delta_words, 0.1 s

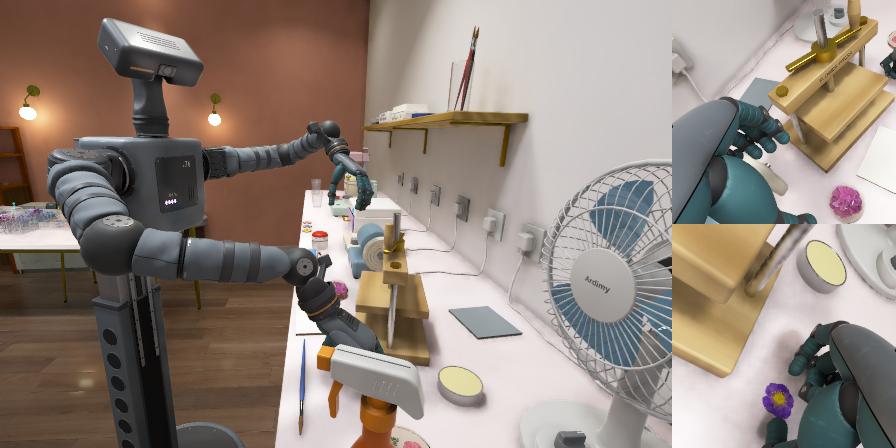R 36 408 491, -8 100 2, 97 8 -22, 25, tips 16 19 106, 16 75 107, 6 43 74, -10 41 66, -22 39 60. L 29 168 847, -17 95 -27, -84 0 54, 67, tips 15 -6 124, 21 -87 126, 4 -88 125, -12 -88 122, -27 -89 109. Camera 412, 1 26 97, 100 -3 0

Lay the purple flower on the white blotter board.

R down 6 tipaway 0 open 1t500500500i500500500m500500500r500500499l500500500 L right 0t500500500i500500500r500500500l500500500
